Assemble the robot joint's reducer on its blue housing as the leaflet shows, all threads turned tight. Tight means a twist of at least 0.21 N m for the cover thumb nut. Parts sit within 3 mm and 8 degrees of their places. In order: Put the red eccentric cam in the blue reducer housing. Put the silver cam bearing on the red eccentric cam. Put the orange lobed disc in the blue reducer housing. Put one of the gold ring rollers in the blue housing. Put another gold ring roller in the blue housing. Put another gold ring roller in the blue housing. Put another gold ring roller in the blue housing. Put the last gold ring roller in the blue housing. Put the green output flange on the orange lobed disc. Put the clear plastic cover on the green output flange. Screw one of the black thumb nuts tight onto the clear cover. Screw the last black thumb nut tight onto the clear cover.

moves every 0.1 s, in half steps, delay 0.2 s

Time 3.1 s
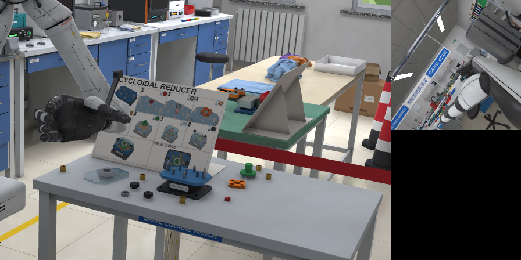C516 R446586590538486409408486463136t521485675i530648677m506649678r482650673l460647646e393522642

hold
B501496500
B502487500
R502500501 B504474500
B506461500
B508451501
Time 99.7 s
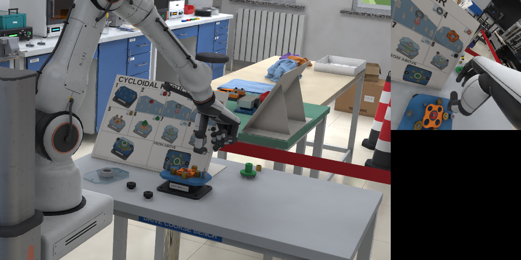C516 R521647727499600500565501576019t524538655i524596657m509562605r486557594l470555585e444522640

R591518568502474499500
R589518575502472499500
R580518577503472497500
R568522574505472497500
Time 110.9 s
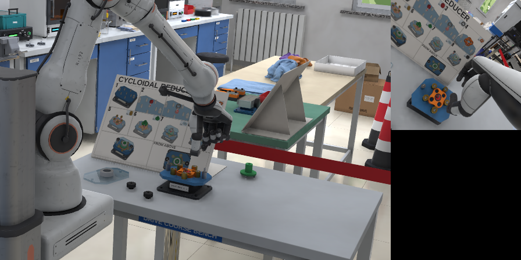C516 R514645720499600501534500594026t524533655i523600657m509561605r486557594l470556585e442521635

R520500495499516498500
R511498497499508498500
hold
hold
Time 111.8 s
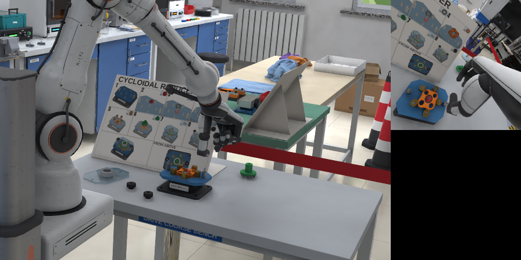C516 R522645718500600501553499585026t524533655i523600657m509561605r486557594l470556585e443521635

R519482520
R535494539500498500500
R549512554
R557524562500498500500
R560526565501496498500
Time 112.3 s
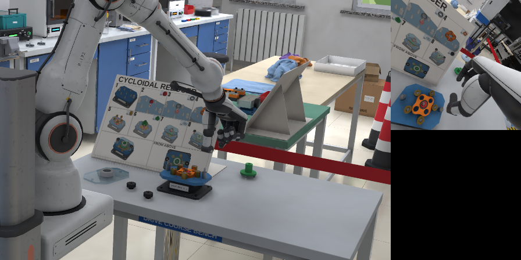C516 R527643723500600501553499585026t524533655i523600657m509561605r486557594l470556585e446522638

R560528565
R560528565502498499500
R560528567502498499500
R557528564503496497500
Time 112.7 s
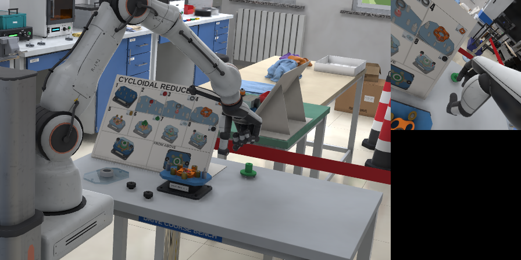C516 R540649737499600499551501586026t524533655i523600657m509561605r486557594l470556585e459532649

R549530555
R538528542
R525524528
R515520515
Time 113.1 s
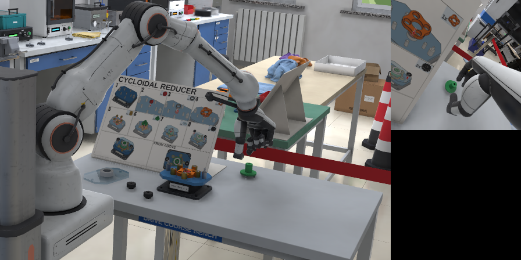C516 R551656749499600499548502588026t524533655i523600657m509561605r486557594l470556585e471545660

R505510505
R500500500502498499500
hold
hold
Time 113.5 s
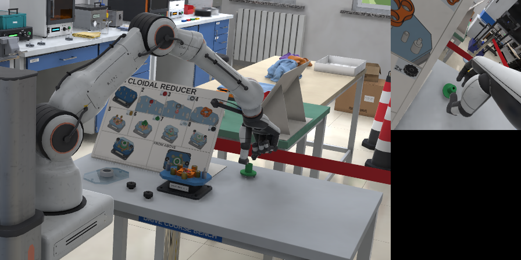C516 R556661755500600500548500587026t524533655i523600657m509561605r486557594l470556585e474550663

hold
hold
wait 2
R500512500t500507500i500495500
R500524500
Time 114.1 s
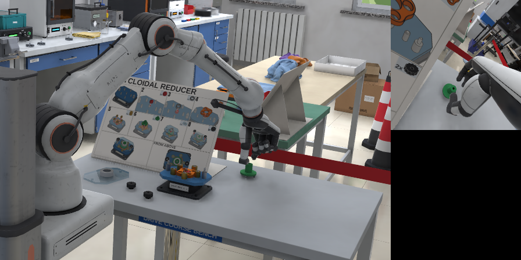C516 R556661755500600500548500588026t524533655i523600657m509561605r486557594l470556585e474550663

R498526499i501495500
R498516499i501495500
R499508498t500501500i500495500
Rt500501500i500495500
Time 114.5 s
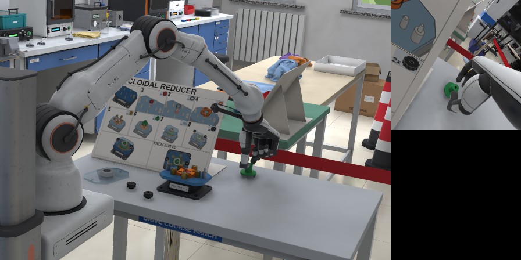C516 R556666755500600500548500588017t524539655i524595657m509561605r486557594l470556585e476552664

Rt500502500i500495500
Rt501503500i501495500
Rt501504500i501495500
Rt500504500i500495500
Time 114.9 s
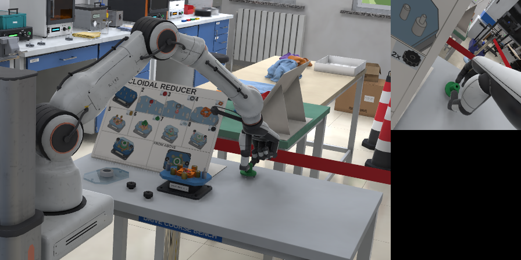C516 R556667755500600500548500588014t524541655i525590657m509561605r486557594l470556585e476553664

Rt500499499i500499499
Rt500503498i500496497m500500499r500500498l500500499
Rt501507497i502493496m500500496r500500496l501500496
Rt501510496i502491495m500499495r500500496
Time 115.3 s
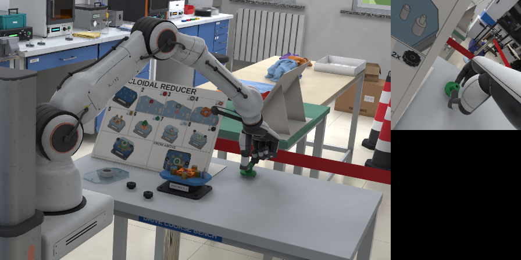C516 R556667755500600500548500588009t524543655i525586657m509561605r486557594l470556585e476553664

R498492499i501491496m500500495r500500496l501501496
R496466499500502500500t501510497i501490497m500500495r500500496l501501496
R495434496m500500495r500501496
R488408490500504500500m500500496r500501496l500501497
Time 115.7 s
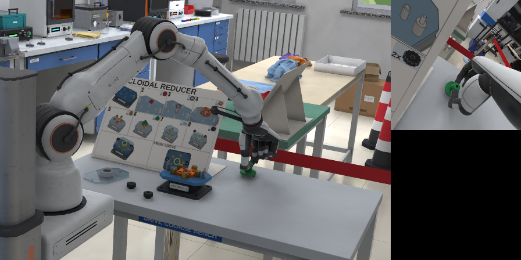C516 R556667755500600500548500588007t524544654i526584655m509561601r486557590l470556581e476553664

R478402481500508500500i502490495m500500496r500501496l500501497
R465406471498514499500m500500496r500501496l500501497
R451414461498520499500
R438426453498526501500m500501497r499501497l500501497
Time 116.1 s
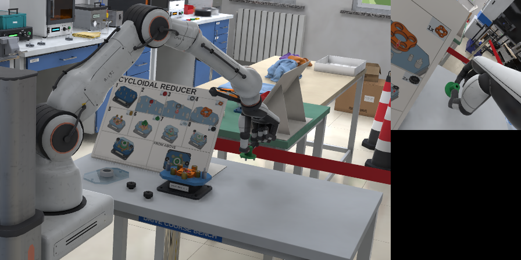C516 R554649753500600501551499586007t524544654i525584657m509561594r486558584l470558576e469543659

R428440446498530501500
R423460441498532501500m500502498r499502498l500501498
R418472437498532501500
R420482438496532501500
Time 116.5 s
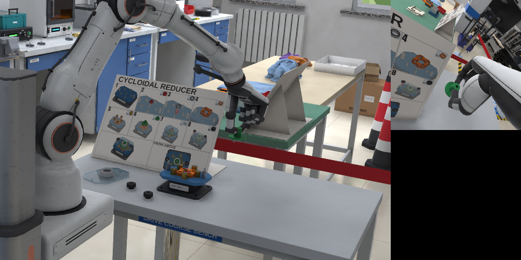C516 R542633743501600502567498574007t524544654i526584657m509562590r486559581l469559573e454529649

R420486438496532501500
R422494438495532503500
R417502435495534503500
R422524438496534501500
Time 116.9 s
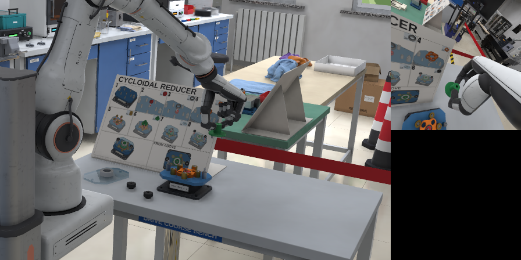C516 R524628730501600502583498556008t524544654i526584657m509563589r486560580l469559572e437520636

R431548445496530501500
R451568461495520503500
R471578477497512503500
R486566490498506501500
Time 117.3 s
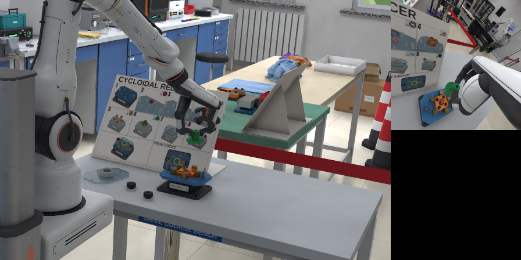C516 R508633717501600502594498534008t524544654i526584657m509563589r486560580l469559572e427517627

R495544496498502501500
R497522497
R499508498
hold
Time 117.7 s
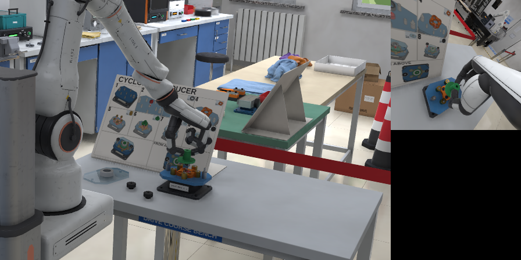C516 R504647714500600500596500528008t524544654i526584657m509563589r486560580l469559572e430518632

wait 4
R502498499
hold
hold
R501504498503500497500
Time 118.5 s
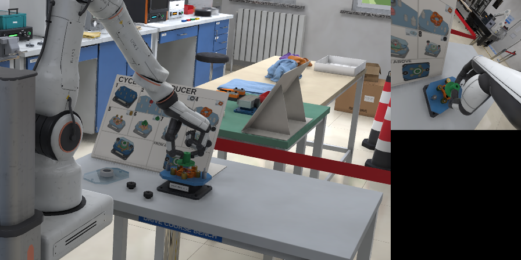C516 R504648714500600500596500528008t524544654i526584657m509563589r486560580l469559572e430518632

R501510498504500495500
R501512498
R500512500
R499508498
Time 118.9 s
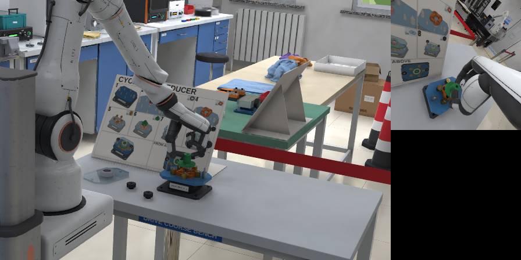C516 R504649714501600501596498528008t524544654i526584657m509563589r486560580l469559572e431518633

R499506498
R501506498
R501508498
R501510498
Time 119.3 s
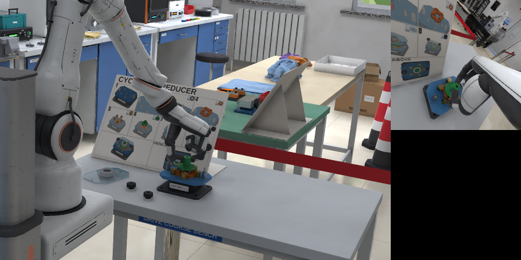C516 R504652714502600502596498528008t524544654i526584657m509563589r486560580l469559572e431519634

R498510499
R500506500
R500504500
hold
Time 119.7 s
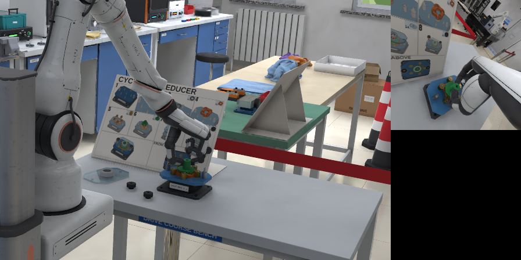C516 R504654714502600502596498528008t524544654i526584657m509563589r485560580l469559572e432519636

hold
hold
Rt503510497i502491496r500502499
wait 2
R501500498t501505498i500495498r500499500
R501498498t499500500i499500500
Rt499499500i499501500
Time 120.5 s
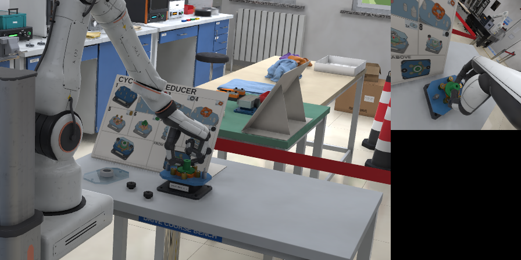C516 R504654714502600502596498528008t525544654i526583656m509563589r486561579l469559572e433519636

Rt499499500i500501500
Rt500498500i500502500
Rt500497500i500503500
Rt499491502i499511499m500499506r500500504l501498505
Rt499494500i499509499m500498510r500498505l500498504
Rt500498500i499506500m500498511r500496506l501497508
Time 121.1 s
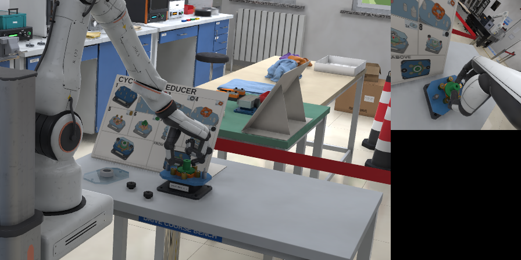C516 R504654714502600502596498528012t524541654i525587657m509563589r486560579l469559572e433519636

Rt500502499m499500509r500498508l500499505
R498494499t500500499i499502500m499501506
R494476500t499496500i499505500r500501505l501500502
R484458504500498500500t500496500m500500502r500500503l501500502
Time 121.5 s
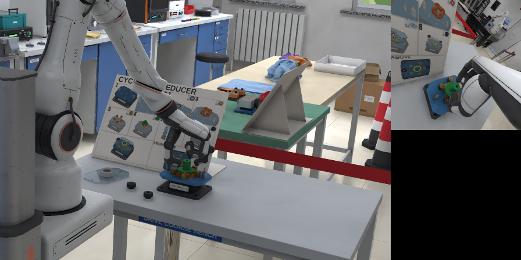C516 R504654714502600502596498528021t524536655i524595656m509561600r486557586l469556579e433519636

R462460510r500500503l501500502
R437476515500498500500i500501500l500500502
R417500522499496502500l500500502
R405518527l500499502
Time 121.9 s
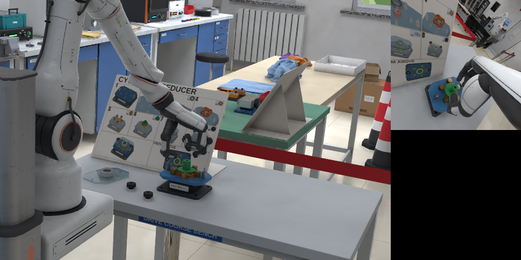C516 R500648715502600502596497529027t523533655i523600656m509562605r486557593l470556582e429518631

R401528528498496501500
R399530527
R399530525499496504500l501500500
R397532527498494506500
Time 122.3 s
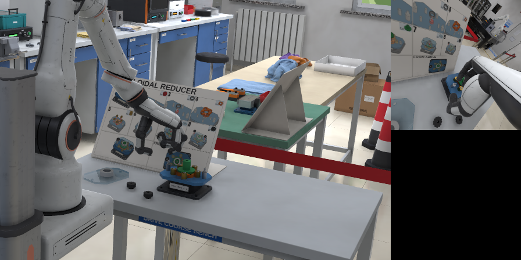C516 R480650721503600502595497531027t524532655i523601656m509562605r486557594l469555585e425518631

R399532527498494506500
R403532526
R417536522499496504500
R432542518
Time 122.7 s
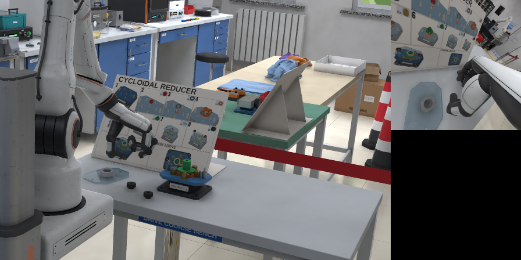C516 R457656727502600501594498534027t524532655i523601656m509562605r486557594l470555585e422519638

R459540511
R482532505501498504500
R494520500
hold
